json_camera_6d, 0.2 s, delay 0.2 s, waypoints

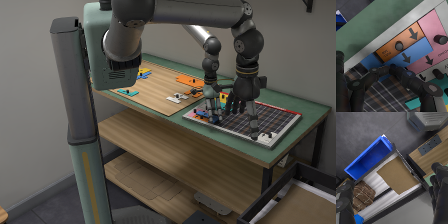R 219 26 1045, 5 88 48, -20 -46 86, 126, tips 0 -75 145, 23 74 147, 0 74 147, -23 74 147. L 200 1 1696, 5 90 43, -18 -41 89, 7, tips 0 14 144, 23 -85 143, 0 -11 146, -23 -84 143. Base. Camera 873, -5 -88 -48
{"right": {"position": [0.219, 0.026, 1.045], "rotation": [-0.979, 0.137, -0.153, -0.199, -0.463, 0.864], "gripper": 0.126, "thumb": [0.000, -0.075, 0.145], "index": [0.023, 0.074, 0.147], "middle": [0.000, 0.074, 0.147], "ring": [-0.023, 0.074, 0.147]}, "left": {"position": [0.200, 0.001, 1.696], "rotation": [-0.983, 0.122, -0.138, -0.176, -0.411, 0.894], "gripper": 0.007, "thumb": [0.000, 0.014, 0.144], "index": [0.023, -0.085, 0.143], "middle": [0.000, -0.011, 0.146], "ring": [-0.023, -0.084, 0.143]}, "base": [0.000, 0.000, 0.000]}

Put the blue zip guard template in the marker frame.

{"right": {"position": [0.219, 0.027, 1.045], "rotation": [-0.979, 0.138, -0.152, -0.199, -0.462, 0.864], "gripper": 0.126, "thumb": [0.000, -0.075, 0.145], "index": [0.023, 0.074, 0.147], "middle": [0.000, 0.074, 0.147], "ring": [-0.023, 0.074, 0.147]}, "left": {"position": [0.200, 0.000, 1.696], "rotation": [-0.983, 0.122, -0.135, -0.174, -0.412, 0.894], "gripper": 0.000, "thumb": [0.000, -0.006, 0.133], "index": [0.023, -0.085, 0.143], "middle": [0.000, 0.022, 0.126], "ring": [-0.023, -0.089, 0.140]}, "base": [0.000, 0.000, 0.001]}
